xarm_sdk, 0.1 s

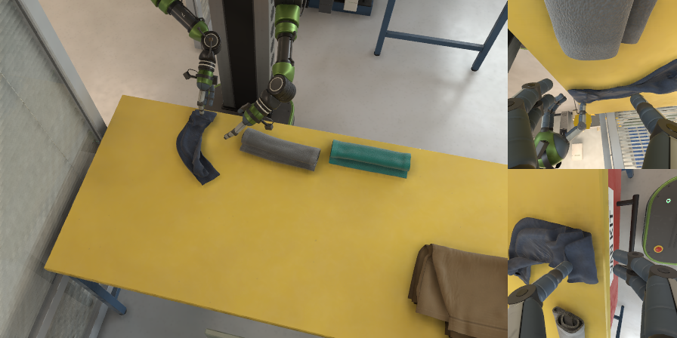R 331 -37 829, 42 0 -91, -91 -1 -42, 55, tips 0 -36 146, 12 35 146, -12 35 147. L 411 107 875, -3 -62 -79, 97 -21 13, 105, tips 0 62 146, 12 -60 147, -12 -60 146. Base. Camera 1323 444 2328, -45 -14 -88, -24 97 -3
right.set_servo_cartesian([330.8, -37.0, 828.8, -154.9, -0.3, -89.7])
right.set_gripper_position(368)
right.move_thumb(0.0, -36.5, 145.6)
right.move_index(11.5, 35.1, 146.3)
right.move_middle(-11.5, 35.4, 146.8)
left.set_servo_cartesian([411.4, 107.2, 874.9, 170.7, 37.2, 72.2])
left.set_gripper_position(709)
left.move_thumb(0.0, 61.8, 145.5)
left.move_index(11.5, -60.4, 146.5)
left.move_middle(-11.5, -60.4, 146.5)
base.move(0.0, 0.0, 0.0)

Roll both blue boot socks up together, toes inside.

right.set_servo_cartesian([334.5, -36.6, 816.5, -156.3, -0.1, -89.8])
right.set_gripper_position(367)
right.move_thumb(0.0, -36.0, 145.6)
right.move_index(11.5, 35.4, 146.4)
left.set_servo_cartesian([411.5, 107.9, 874.8, 170.8, 37.1, 72.3])
left.set_gripper_position(713)
left.move_thumb(0.0, 62.4, 145.8)
left.move_index(11.5, -60.8, 146.3)
left.move_middle(-11.5, -60.7, 146.3)
base.move(-0.1, 0.0, 0.0)
